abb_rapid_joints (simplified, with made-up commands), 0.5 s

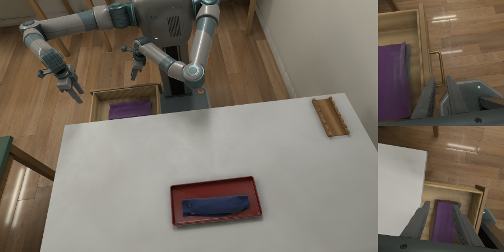R joints 106 81 -93 118 -81 101 -52, 448 -481 1001, -2 0 -100, -100 0 2, 50. L joints 77 -13 -95 126 61 -78 51, 228 -247 871, -4 -42 -90, -100 0 4, 24. Torso joints 658. Base. Camera 1255 46 1934, -51 1 -86, 11 99 -6
T_ROB_R: MoveAbsJ [105.8,80.7,-93.0,117.9,-81.1,100.6,-52.0], v10, fine, tool0;
T_ROB_R: g_MoveTo 49.8;
T_ROB_L: MoveAbsJ [76.8,-13.4,-95.0,125.8,60.6,-77.8,50.8], v10, fine, tool0;
T_ROB_L: g_MoveTo 23.9;
Set_torso [658.2];
Set_base [0.0,0.0,0.0];

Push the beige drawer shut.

T_ROB_R: MoveAbsJ [106.8,79.9,-91.6,113.2,-81.1,102.5,-55.8], v60, fine, tool0;
T_ROB_R: g_MoveTo 57.8;
T_ROB_L: MoveAbsJ [72.6,-16.1,-101.8,122.7,50.9,-76.6,52.0], v100, fine, tool0;
